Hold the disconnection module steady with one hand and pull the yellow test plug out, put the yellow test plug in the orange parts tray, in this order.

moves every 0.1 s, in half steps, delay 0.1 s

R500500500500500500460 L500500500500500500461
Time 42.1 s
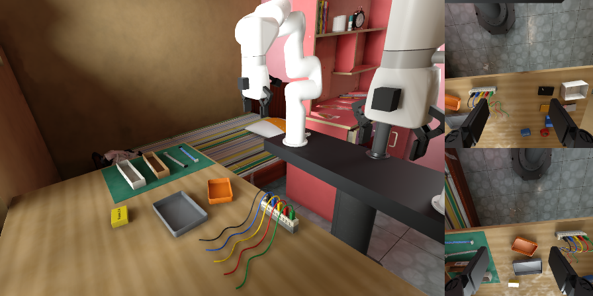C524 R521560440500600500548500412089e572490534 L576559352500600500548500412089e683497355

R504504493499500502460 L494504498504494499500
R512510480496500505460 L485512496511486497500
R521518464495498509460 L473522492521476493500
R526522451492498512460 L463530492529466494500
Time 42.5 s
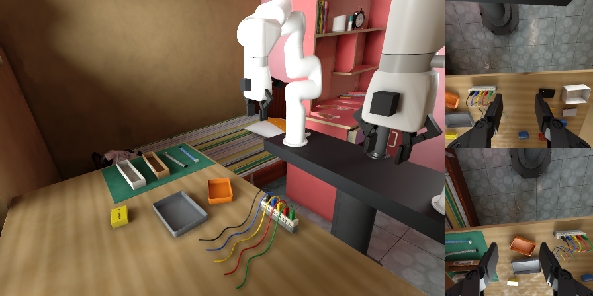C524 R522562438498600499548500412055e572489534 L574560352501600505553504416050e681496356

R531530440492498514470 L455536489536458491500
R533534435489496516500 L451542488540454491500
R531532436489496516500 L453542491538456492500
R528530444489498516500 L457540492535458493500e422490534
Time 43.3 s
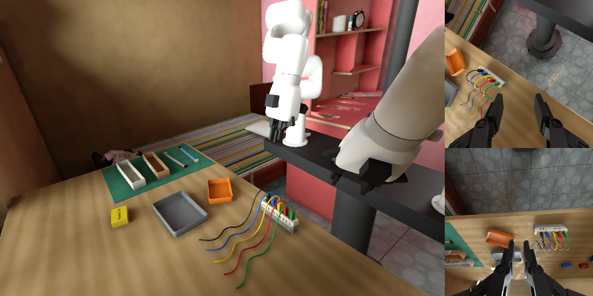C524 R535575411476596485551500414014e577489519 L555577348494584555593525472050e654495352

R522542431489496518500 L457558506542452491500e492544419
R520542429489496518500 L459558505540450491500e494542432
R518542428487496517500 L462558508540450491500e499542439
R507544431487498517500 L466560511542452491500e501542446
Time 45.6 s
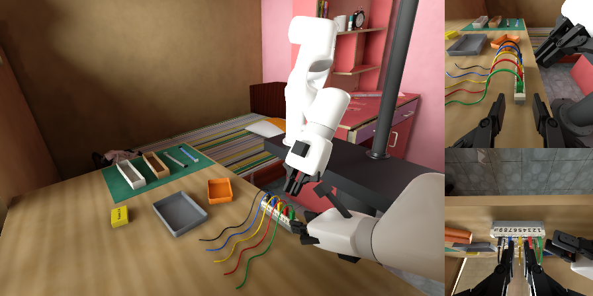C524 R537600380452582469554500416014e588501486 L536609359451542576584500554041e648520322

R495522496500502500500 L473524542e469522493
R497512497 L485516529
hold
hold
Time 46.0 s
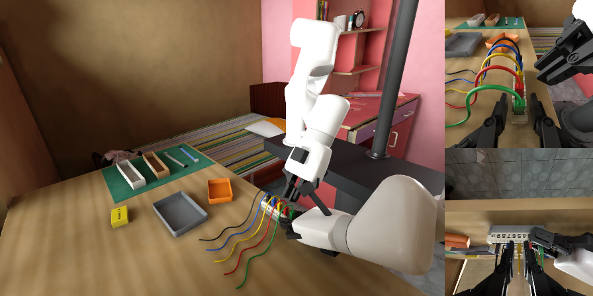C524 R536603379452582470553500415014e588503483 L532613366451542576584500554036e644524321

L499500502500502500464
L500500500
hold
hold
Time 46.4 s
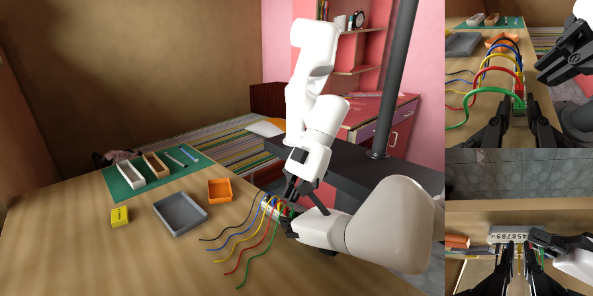C524 R536603379452582470553500415014e588503484 L532613367452542577585500553019e644524321

hold
hold
hold
R484508489
R470514481
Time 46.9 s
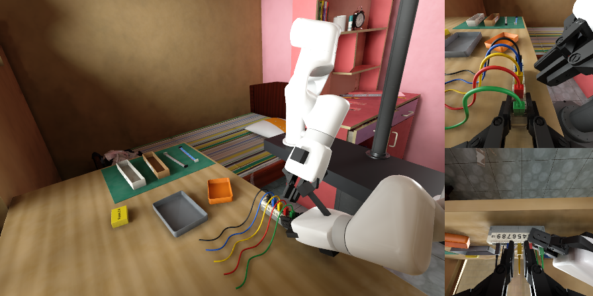C524 R536603379452582470553500415014e588503484 L532613367452542577585500553019e644524321

R468516482
R481508486
R490504491
hold
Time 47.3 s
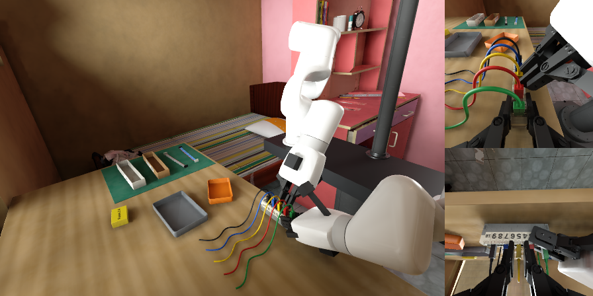C524 R531606376452582470553500415014e586506479 L532613367452542577585500553019e644524321

R498500499
R502500499500500500486
hold
hold
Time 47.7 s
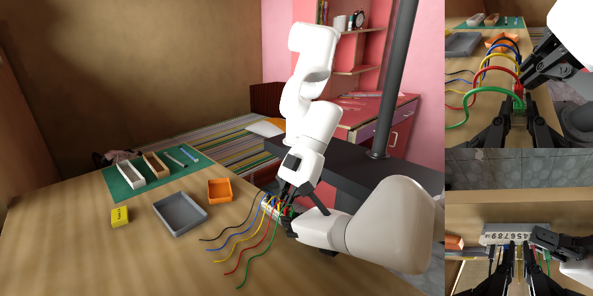C524 R530606375452582470553500415008e585506479 L532613367452542577585500553019e644524321

hold
hold
R500496500 L500504500
R500490500 L500506500
R500482500e506494508
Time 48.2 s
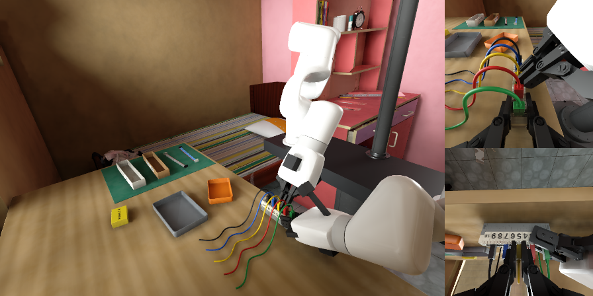C524 R530606376452582470553501415007e585506479 L532613367452542577585500553019e644524321

R501472498 L501506496498498499500
R501468498 L501504496
R500476500 L501502496
R501492502500500500500
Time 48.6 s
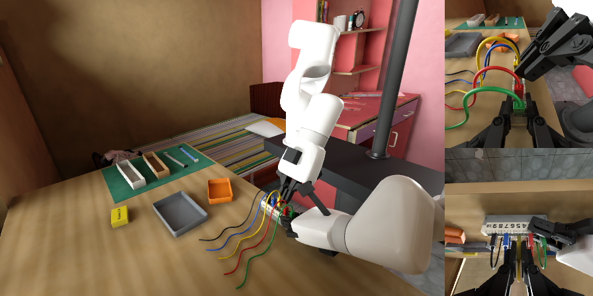C524 R530600375452582469553500415007e586505481 L532613367451542577584500554019e644524321

hold
L500500500
hold
hold
R509500507514500479500
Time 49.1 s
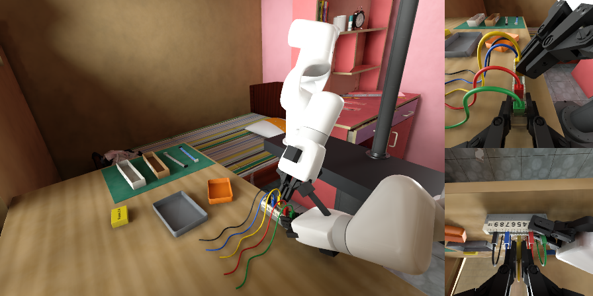C524 R530600376452582469553500415007e586504482 L532613366451542576584500554019e644524321

R517500515528500458500
R518500518535500443500
R524514519539500436500
R520522516539500434500
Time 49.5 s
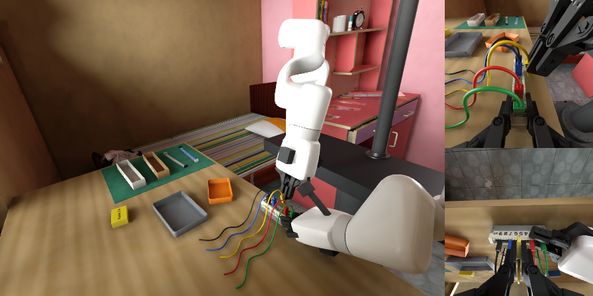C524 R534601379482598490553501415007e574505480 L532613366451542576584500554019e644524321

R512520522536500439500
R509512550522500460500e469516491
R498502579
R469494581
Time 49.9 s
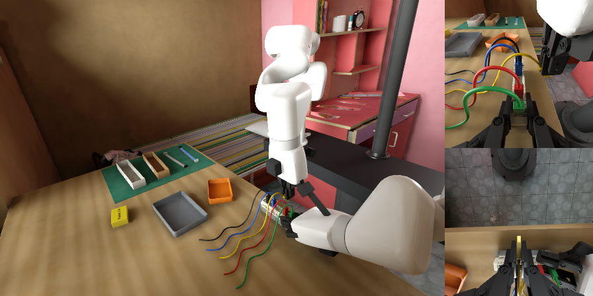C524 R536604386510599506553500415007e567511476 L532613366451542577584500554019e644524321

R430498570502500501500 L500502500
R406502559
R403498547
R403498543
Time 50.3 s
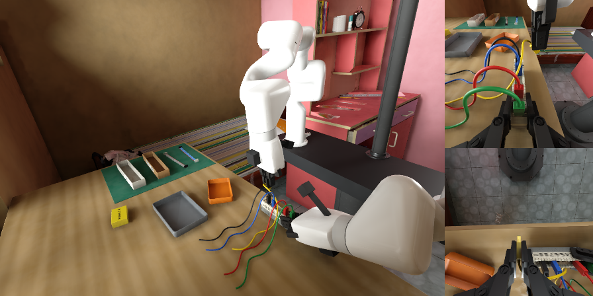C524 R522603399510599506553500415007e565505483 L532613366451542577584500554019e644524321

R402502545
R400500544
R403502543
R404504544e468518495
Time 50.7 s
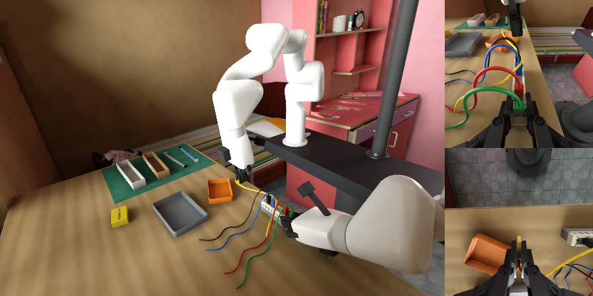C524 R499603410510599507553500415007e556507485 L532613366451542576584500554019e644524321

R407510542
R429522532
R458530517
R488528505
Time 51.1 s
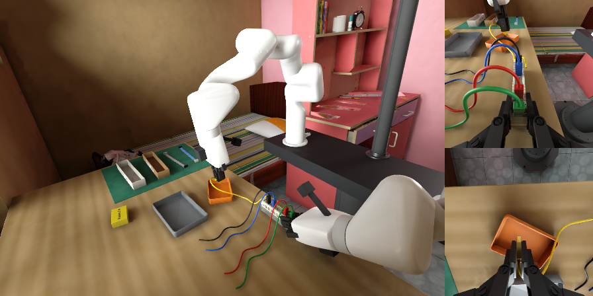C524 R485606416511599507553500415007e551511484 L532613366451542576584500554019e644524321

R496518501
hold
R502506501
hold
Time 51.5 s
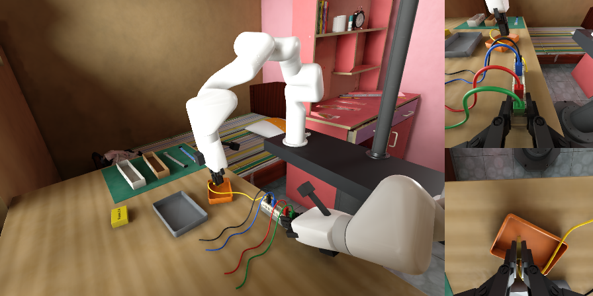C524 R484609417510599507553500415007e550512483 L532613366451542577584500554019e644524321

hold
hold
R500500500500500500523 L500500500500500500518
hold
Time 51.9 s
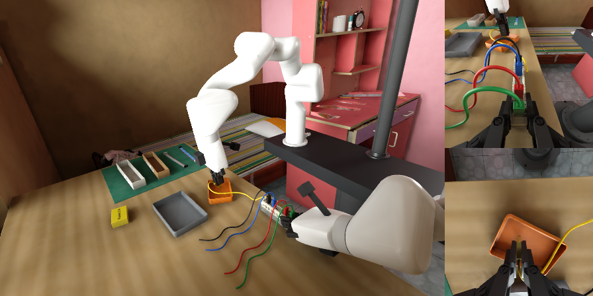C524 R484609417510599507553500415007e550512483 L532613366451542576584500554019e644524321

hold
hold
hold
hold
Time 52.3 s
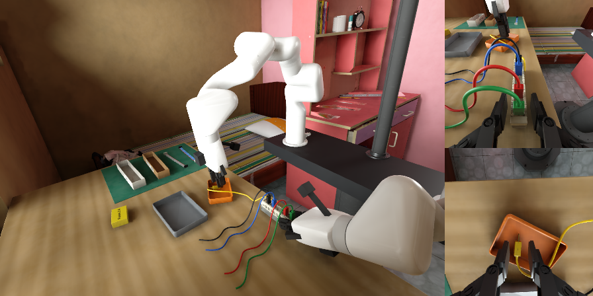C524 R484609417510599507553500415030e550512483 L532613366451542577584500554037e644524321

R500490500498500501500 L504496493
R500472500496500505500 L512490480
R502448501493500509500 L520478466
R507430504492500512500 L527466456
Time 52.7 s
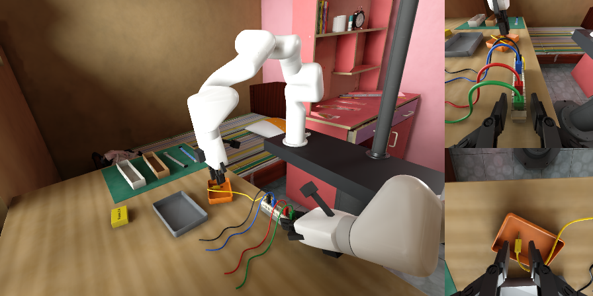C524 R484604417507600504553500415030e552509486 L534611363451542576584500554037e647522321

R517426513491500516500 L530454454e536462521
R528426518489500518500 L528446458
R536442521490500514500 L521444469
R530458519493500510500 L512456479
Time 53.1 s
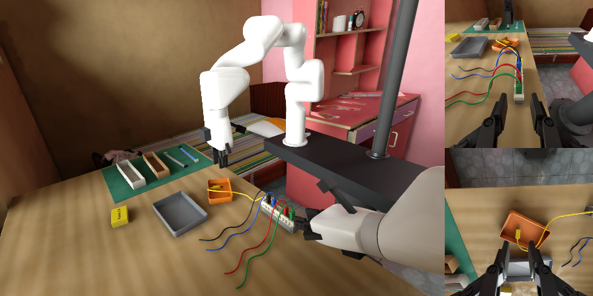C524 R489589420496600496553499415030e561498497 L540601354451542576584500554037e654514326

R523482515498500506500 L505472489
hold
L501498498
R500502500500500500500
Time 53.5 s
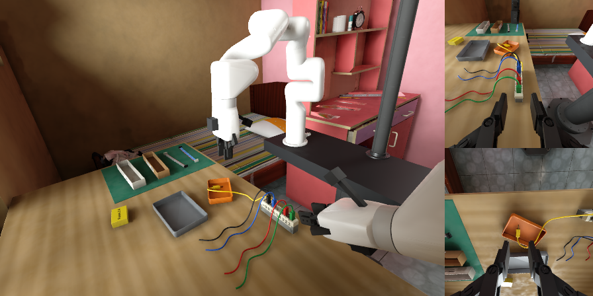C524 R492587422493600495553500415030e564496501 L540597353451542576584500554037e656513327

R500500500
hold
hold
hold
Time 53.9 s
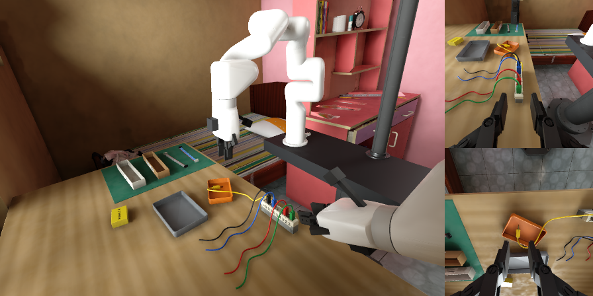C524 R492587422493600495553500415030e565496501 L540597353451542576584500554037e656513327

hold
hold
hold
hold
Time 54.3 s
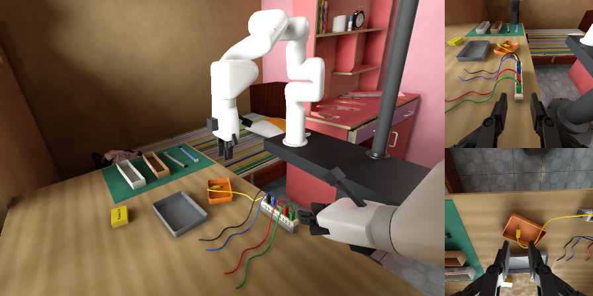C524 R492587422493600495553500415030e564496501 L540597353451542576584500554037e656513327

hold
hold
hold
hold
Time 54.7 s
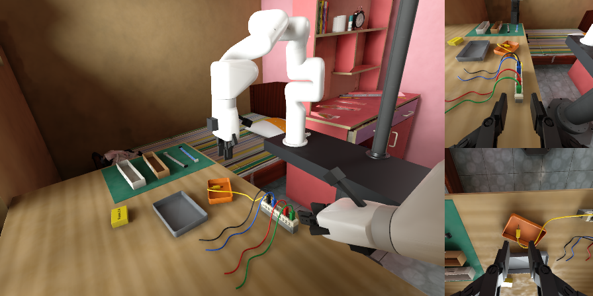C524 R492587422493600495553500415030e564496501 L540597353451542577584500554037e656513327

done
